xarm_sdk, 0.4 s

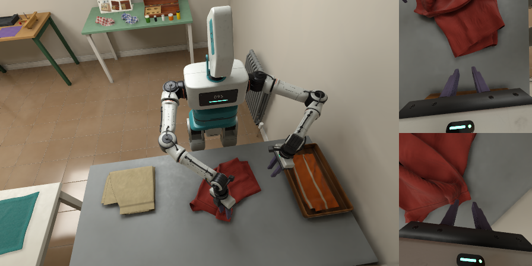R 645 -41 81, 31 10 -95, 77 56 31, 40. L 474 250 133, 9 -17 -98, -100 -2 -9, 39. Base. Camera 869 -157 1143, -58 4 -82, 12 99 -4
right.set_servo_cartesian([645.0, -41.0, 81.0, 161.7, 5.5, 124.2])
right.set_gripper_position(269)
left.set_servo_cartesian([474.5, 250.2, 132.7, -174.9, -9.8, -90.0])
left.set_gripper_position(258)
base.move(0.0, 0.0, 0.0)

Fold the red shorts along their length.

right.set_servo_cartesian([628.0, -75.8, 85.1, 163.8, 0.6, 110.0])
left.set_servo_cartesian([474.7, 250.1, 132.7, -174.9, -9.8, -90.0])
base.move(-0.1, 0.0, 0.0)
